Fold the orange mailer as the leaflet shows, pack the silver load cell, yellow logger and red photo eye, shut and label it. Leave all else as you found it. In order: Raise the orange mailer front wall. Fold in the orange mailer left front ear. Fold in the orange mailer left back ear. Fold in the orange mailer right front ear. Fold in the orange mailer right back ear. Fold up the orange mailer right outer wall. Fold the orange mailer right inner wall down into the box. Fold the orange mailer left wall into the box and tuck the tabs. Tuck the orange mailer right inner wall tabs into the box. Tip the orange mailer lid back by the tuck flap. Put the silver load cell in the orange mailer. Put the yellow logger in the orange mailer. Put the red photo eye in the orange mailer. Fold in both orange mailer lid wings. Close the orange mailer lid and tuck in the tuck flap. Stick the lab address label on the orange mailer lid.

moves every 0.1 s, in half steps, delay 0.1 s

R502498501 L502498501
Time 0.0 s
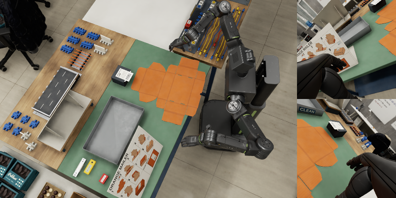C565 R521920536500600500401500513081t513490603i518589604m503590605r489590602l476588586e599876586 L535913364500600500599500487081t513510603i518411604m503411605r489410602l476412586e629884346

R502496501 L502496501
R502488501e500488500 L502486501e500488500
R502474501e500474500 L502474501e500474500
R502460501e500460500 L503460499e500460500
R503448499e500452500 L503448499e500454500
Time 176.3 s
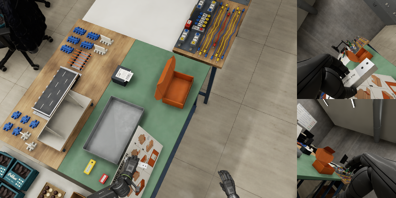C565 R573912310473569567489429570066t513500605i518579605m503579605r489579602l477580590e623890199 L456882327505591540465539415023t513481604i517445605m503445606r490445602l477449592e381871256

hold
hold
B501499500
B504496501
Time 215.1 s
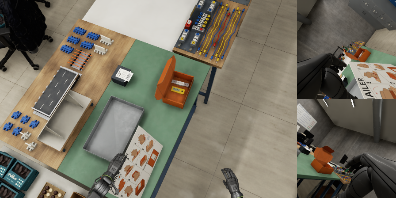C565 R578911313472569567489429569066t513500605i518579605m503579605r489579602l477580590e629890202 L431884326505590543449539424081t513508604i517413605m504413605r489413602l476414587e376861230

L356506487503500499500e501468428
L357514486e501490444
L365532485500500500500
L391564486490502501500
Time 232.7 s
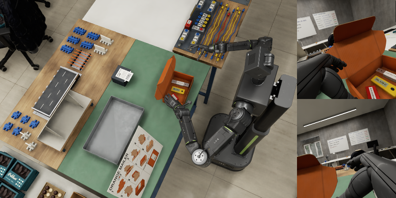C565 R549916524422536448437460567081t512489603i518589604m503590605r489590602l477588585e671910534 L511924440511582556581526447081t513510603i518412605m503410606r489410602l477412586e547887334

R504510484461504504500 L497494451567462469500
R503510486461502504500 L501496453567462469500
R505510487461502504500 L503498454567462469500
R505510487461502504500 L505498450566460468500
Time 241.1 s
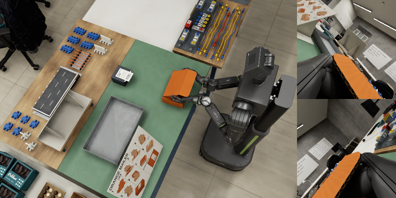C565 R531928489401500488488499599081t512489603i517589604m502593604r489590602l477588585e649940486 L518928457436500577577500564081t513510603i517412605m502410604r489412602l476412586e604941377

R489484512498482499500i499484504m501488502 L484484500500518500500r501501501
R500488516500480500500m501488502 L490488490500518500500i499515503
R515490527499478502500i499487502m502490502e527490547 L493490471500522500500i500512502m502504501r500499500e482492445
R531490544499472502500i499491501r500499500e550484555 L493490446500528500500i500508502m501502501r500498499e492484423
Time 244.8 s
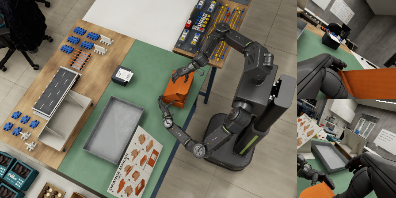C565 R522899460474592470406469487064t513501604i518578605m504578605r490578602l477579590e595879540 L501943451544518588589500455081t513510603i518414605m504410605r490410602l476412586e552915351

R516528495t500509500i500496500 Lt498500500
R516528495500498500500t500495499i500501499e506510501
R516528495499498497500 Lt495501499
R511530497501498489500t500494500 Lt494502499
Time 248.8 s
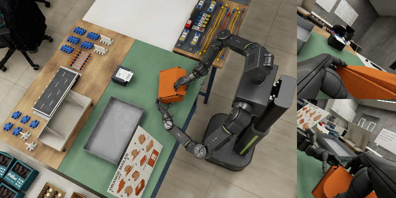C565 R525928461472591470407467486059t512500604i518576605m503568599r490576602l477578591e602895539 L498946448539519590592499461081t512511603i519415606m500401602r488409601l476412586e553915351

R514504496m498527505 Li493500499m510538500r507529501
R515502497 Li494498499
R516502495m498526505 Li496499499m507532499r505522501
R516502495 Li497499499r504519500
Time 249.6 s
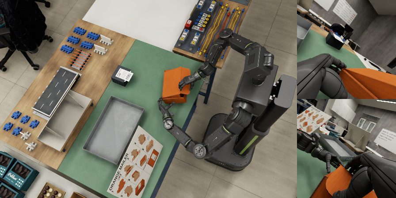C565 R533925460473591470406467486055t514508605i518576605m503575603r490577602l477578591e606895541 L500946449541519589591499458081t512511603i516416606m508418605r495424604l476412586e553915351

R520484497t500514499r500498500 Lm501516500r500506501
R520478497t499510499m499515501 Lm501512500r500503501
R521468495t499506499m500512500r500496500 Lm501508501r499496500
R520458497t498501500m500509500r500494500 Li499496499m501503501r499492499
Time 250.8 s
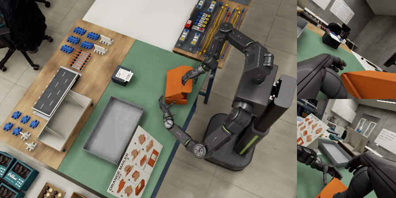C565 R537905459475592470406469486059t513504605i518576605m504576605r489575602l477578591e602883544 L502945451544518588589500455081t512511603i518411604m504412605r489410602l476412586e553915351

hold
hold
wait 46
R496506500500498500500 L506492494500482500500
R487514499 L511488488500464500500
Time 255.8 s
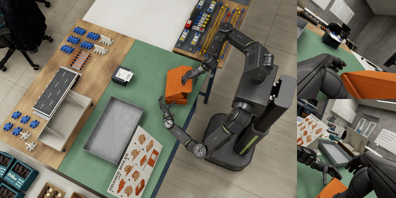C565 R537905459474592470406469486060t513503605i518576605m504576605r489575602l477578591e602883544 L502945451544518588589500455081t512511603i518411604m503410605r489410602l476412586e553915351

R481520501500496500500 L516484484500452500500
R481522501500496500500 L517484486502454501500
R479522500500496500500 L518490508503480499500
R479522500500496500500 L520502529501510498500
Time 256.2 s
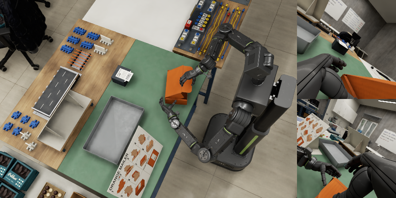C565 R534908459475592469406469484060t513503605i518576605m504576605r489575602l477578591e602884543 L503942449522518596597500478081t512511603i518411604m503410605r489410602l476412586e561918345

R478522502500496500500 L517512532500520500500
R478524502500496500500 L510518519
R488530500 L508514507
R501536498 Lt499499500
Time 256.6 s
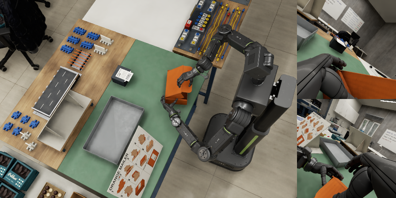C565 R529912459477592468406470482060t513503605i518576605m504576605r489575602l477578591e601886542 L505944453527517595596500473081t514511603i518411604m503410605r489410602l476412586e560919348

R510544499 Lt496499500
R509548500 Lt495500500
R504548502 Lt494500500
R499542502e505516496 Lt493500499
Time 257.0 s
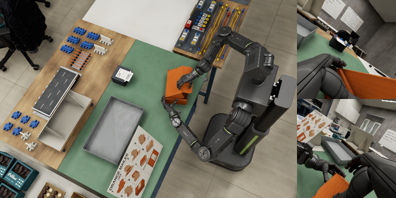C565 R530919459477592468407470481060t513503605i518576605m504576605r489575602l477578591e602890541 L506945453527517595596500472081t517510603i518411604m503410605r489410602l476412586e560919348

R497526501e502510496 Lt492500499
Re500502500
Lt491500499
R502500501t498503500 Lt490500499
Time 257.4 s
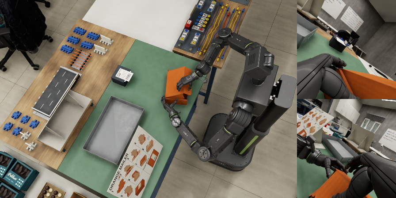C565 R529925459477592468407470481062t514501605i518576605m504576605r489575602l477578591e603893541 L506945453528517595596500472081t516510603i518411604m503410605r489410602l476412586e560919348

hold
Lt489500499
Lt488500498
R499506502t497503499 L504504502t488499498
R494516503502498501500 L506506501t487498498
R489522503t497504500 Lt490499499
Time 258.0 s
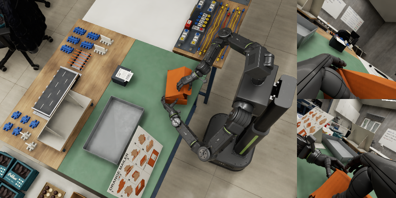C565 R529925459477592468407470481061t514502604i518576605m504576605r489575602l477578591e603893541 L506944453528517595596499472081t516510603i518411604m503410605r489410602l476412586e560919348

R485524503 Lt488499499
R482520504 Lt489500498
R479516505499500502500 L504504502t490500498
R482512504t496504500 Lt491500498
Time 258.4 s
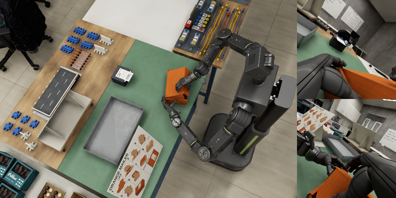C565 R527929460477592469407470480061t514502604i518576605m504576605r489575602l477578591e603894540 L506945453528517595596499472081t517509603i518411604m503410605r489410602l476412586e560919348

Lt492500499
R495502502t496506500 Lt492500499
Lt492499499
Rt495507501
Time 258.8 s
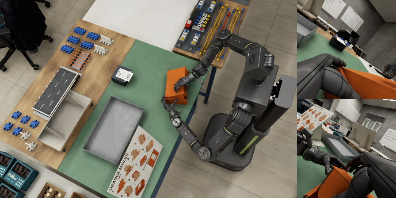C565 R525930460477592468407470480062t514501604i518576605m504576605r489575602l477578591e602895539 L506945453528517595596499472081t518508603i518411604m503410605r489410602l476412586e560919348

R499500502 Lt492498500
hold
R496502503t496507500
R486506504501500498500t496507500
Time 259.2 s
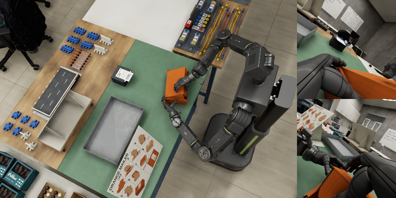C565 R525930460477592468407470480061t513502605i518576605m504576605r489575602l477578591e602895539 L507945453528517595596499472081t518508603i518411604m503410605r489410602l476412586e560919348

R479512505501500494500t496508500
R477516504502500488500
R484516500503500486500
R496518500
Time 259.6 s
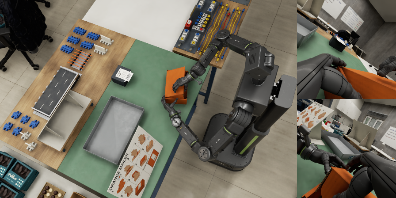C565 R522932460480593469406473480061t512502605i518576605m504576605r489575602l477578591e600894538 L506945453527517595596499472081t518506604i518411604m503410605r489410602l476412586e560919348

R506520501500500500500t497508500 Lt492501499
R516522500498498508500 Lm500501501
R521518500498498512500t498507500
R517512498t499506500 Lt492501499m500501500
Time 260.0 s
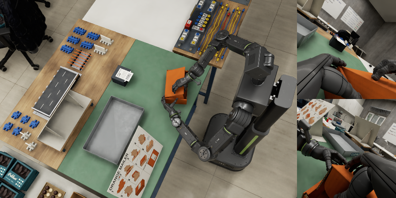C565 R523935460482594470405476480060t511504605i518576605m504577605r489575602l477578591e599894537 L506945453527517595596499472081t519506604i518411604m503410605r489410602l476412586e560919348

R510506499500500504500m500497501
Rt499505500i500498501m500496501 Lt492502499
Ri500497501m500495501 Lt492502498
R503502499t500504500m500494500r500499501
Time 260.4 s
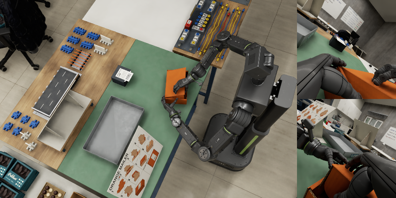C565 R524936460478593469406471480061t511505605i518577605m503579605r489577602l477578591e602897538 L506945453527517595596499472081t519506604i518411604m503411605r489410602l476412586e560919348

Rt501506500m500498500l500497501
Rt501508500i500496500r500499500
R507506499501500494500l500497501 L504502497t492500499
R512512500502498483500 L503500495t492499500
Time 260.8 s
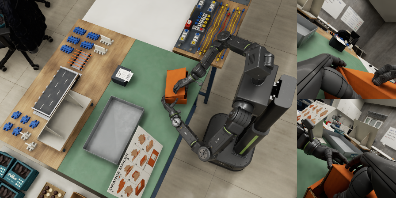C565 R524937460478593469406471480061t512504605i518577606m503579605r489576602l477576592e602897538 L506945453527517595596499472081t519507603i518411604m503411605r489410602l476412586e560919348

R514516499504498477500t500507500e477470501 L501500494
R514514499506498473500m500496500e473466499
R513514498506498473500t498506500i500498500
R513512498506500472500t500508500i500497500r500498501
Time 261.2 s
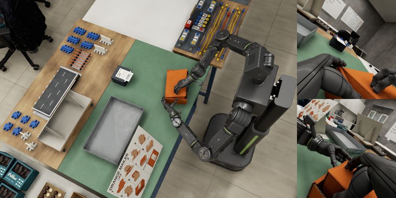C565 R526938460488595471404481479061t513505605i518575605m503582605r489579602l477574592e600894538 L507945453527517595596500472081t518506604i518411604m503411605r489410602l476412586e560919348

R511512497506500472500t500511500i500497501
R508512498506500472500t500513500i500497501r500497501
R506514497504500477500t500513499i500497500m500492500r500498500 Lt492501499
R504514497m500494500l500499500
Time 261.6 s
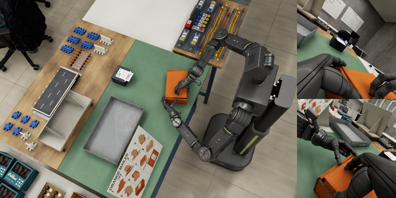C565 R528940460502597474402497478056t514508605i518572606m503581605r489581602l477574592e595890537 L507945453527517595596500473081t518505604i518411604m503411605r489410602l476412586e561919348

Rt499493500i500502499m500495500r500495500l500502499 Lt492501499
Rt499487500i500506499m500499500r500494501l500504499 Lt492501499
R504504497r500493501l500502499
Ri500503500m500501500r500492501l500501500 Lt492502498
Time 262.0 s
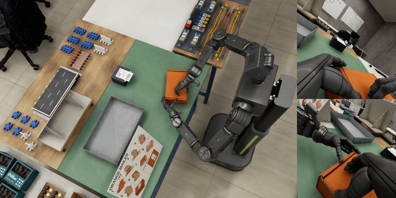C565 R529942460507597475402502479052t513509605i518573605m503574605r489581601l477576591e594889536 L507945453527517595596500473081t518506604i518411604m503411605r489410602l476412586e561919348

Rr500491501l500501500
R503500499500500500500l500501500 L503498499500500500500t492502498
Rr500491500
R502500501r500493500 Lt492501499
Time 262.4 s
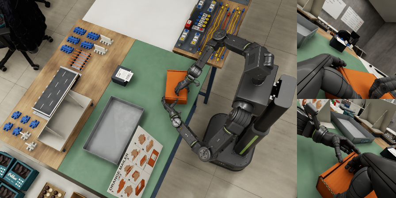C565 R528942460507597475402502478059t512504604i518576605m503575605r490577602l477578591e594889536 L507945452527517595596499473081t518507603i518411604m503411605r489410602l476412586e561919348

L500500500t493500500
hold
Rr500500501
R504500500r500501500 L501504498
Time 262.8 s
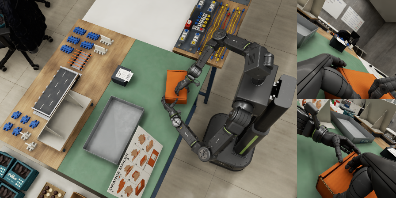C565 R528942460507597475402502478059t512504604i518576605m503575605r490571602l477577591e594889536 L506945453527517595596499473081t517507603i518411604m503411605r489410602l476412586e560919348

R505504498499500497500r500502500 L500506496500502504500
R505504498r500503500
R505504498
Rr500503501
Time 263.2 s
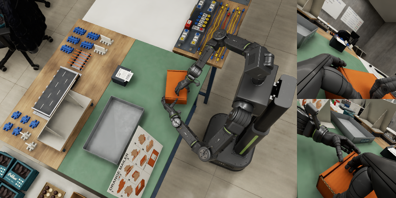C565 R529942460508597475402502479059t512503604i518576605m503575605r490573602l477577591e594889536 L506945452527517595596500472081t519506604i518411604m503411605r489410602l476412586e560919348

Lt491501499
Rr499503500
Lt491502498
hold
Rr499503500
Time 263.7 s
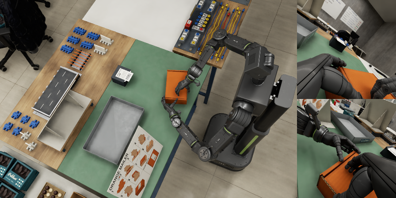C565 R529942460508597475402502479059t512503604i518576605m503575605r490575602l477577591e594890536 L506945452528517595596500472081t519506604i518411604m503411605r489410602l476412586e560919348

hold
Rr500504501 Lt491500499
Lt491499500
hold
Rr499505500
hold
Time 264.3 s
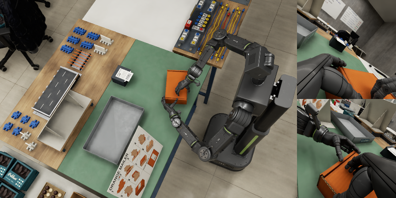C565 R529942460508597475402502479059t512503604i518576605m503575605r490575602l477577591e594889536 L506945452528517595596500472081t519506603i518411604m503411605r489410602l476412586e560919348

Lt491500499
hold
Rr500505500
Rr500506500
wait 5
Rr499505501
hold
Rr499506500
hold
Rt500503500i500498500m500499500r499504500l500499500
R499496497r500497500l500496501 L497496496
R498484499t501517499i500492500m500496500r500496500 L495488493
R490454515502504505500t502532494i500483499m500491499 L491478475
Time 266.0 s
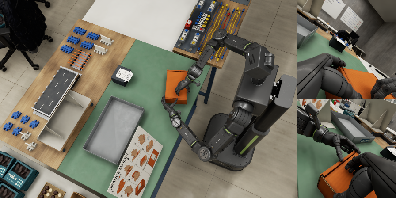C565 R529942460508597475402502479057t512505604i518574605m503574605r490576602l477575591e594889536 L506945452528517595596500472081t519506603i518411604m503411605r489410602l476412586e560919348

R475424537506512515500t500499500i500498500m500498500r500497500 L492470452
R457426565512522527500i500504500 L506458439496500503500t498502500
R441454591516532536500 L527446442492498502500t502504501
R430480607519538545500e527510517 L554448480482494504500t501504501
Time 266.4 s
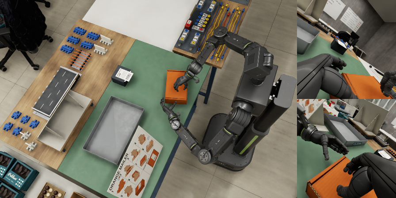C565 R525932466499598478401496485041t513515604i518568605m503570605r490572602l477574592e595885538 L505940446527518594596501472081t511507603i518411604m503411605r489410602l476412586e560915342

R423496615520540547500e526524510 L577460526475490504500t500502500e471434466
R422502617520540547500e522534501 L590470561469488506500t501501500e453448499
R422506617520540547500e516542493 L597478574465488506500
R422506617520540550500e509548484 L597480576465488506500t501500500
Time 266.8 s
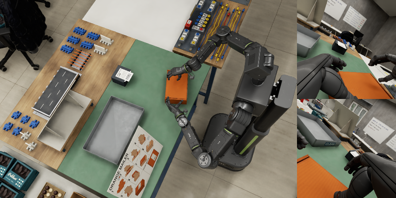C565 R510929485470595492405470505050t512508604i518571605m503571605r490571602l477573592e600888541 L516933447521531593597500478081t512510603i518411604m503411605r489410602l476412586e557903334

R421506614520542550500e498552474 L597480576465488506500
R422506612520542550500e491554463 L597480576465488506500
R420506611521542548500e479552452 L597480576462490507500
R442506585516530536500 L580482562469492506500
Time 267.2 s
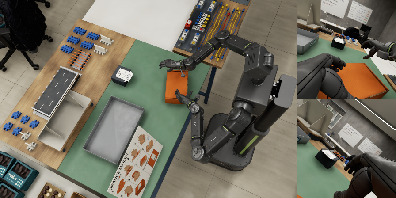C565 R495930506445582513421443522050t512508604i518571605m503571605r490571602l477573592e600896537 L532930460513550585599499486081t513510603i518411604m503411605r489410602l476412586e548905345

R470506547511518522500 L555488542479494505500
R491502516504506509500 L534492525487496502500
L527494517490496501500
L525494516493498501500
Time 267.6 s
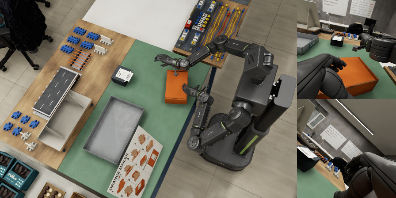C565 R487931518435571527434430528050t512508604i518571605m503571605r490571602l477573592e598901532 L543928469508563577600500490081t513510603i518411604m503411605r489410602l476412586e545911360

L523494517493498501500
L528492524495500502500e510526544
L541480538497504505500e588596555
L529486525494500503500e689650558
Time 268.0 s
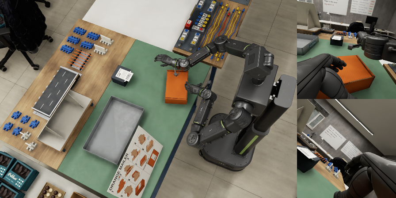C565 R487930517435571527434430527050t512508604i518571605m503571605r490571602l477573592e598901532 L547928472506566574600500491081t513510603i518411604m503411605r489410602l476412586e545914367

L509502500493494501500e699632541
L493514484494490499500e632572518
Le554524505
hold
